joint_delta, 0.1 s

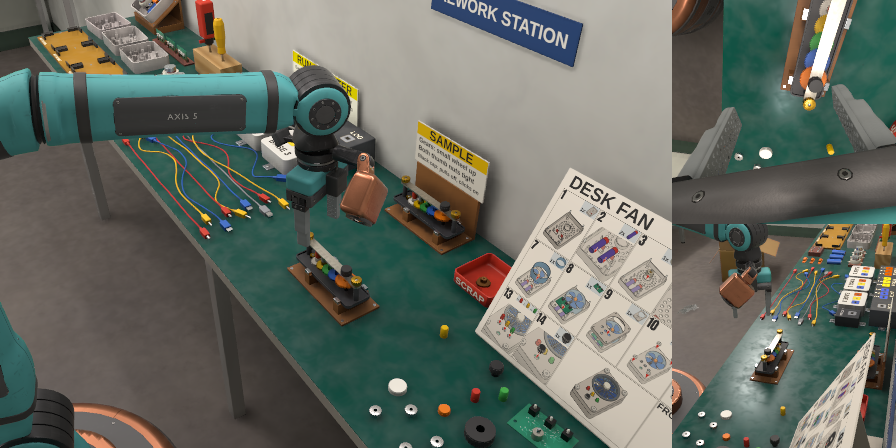R joints 32 -5 102 0 83 49, 519 -288 992, 0 0 -100, 99 15 0, 80. Camera -124 -869 1639, 61 52 -60, 64 -76 0

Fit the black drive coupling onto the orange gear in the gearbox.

R500490499500511500500
